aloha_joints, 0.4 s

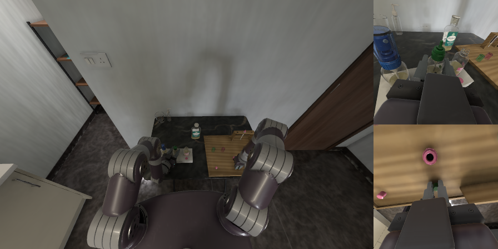R joints 37 47 43 81 0 8 -34, 339 -402 24, 0 0 -100, -7 -100 0, 14. L joints -13 64 53 79 -17 -94 -5, 477 26 94, 85 -50 -18, -50 -86 -1, 39. Torso joints 760. Base. Head -6 49. Camera 20 -9 888, 66 -6 -75, -10 -100 0
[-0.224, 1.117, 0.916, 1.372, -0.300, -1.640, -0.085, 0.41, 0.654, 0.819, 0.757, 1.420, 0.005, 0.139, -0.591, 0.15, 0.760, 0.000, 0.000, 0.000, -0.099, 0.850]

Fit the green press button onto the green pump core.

[-0.224, 1.120, 0.916, 1.369, -0.301, -1.642, -0.083, 0.30, 0.653, 0.794, 0.757, 1.439, 0.005, 0.145, -0.591, 0.00, 0.760, 0.000, 0.000, 0.000, -0.099, 0.850]
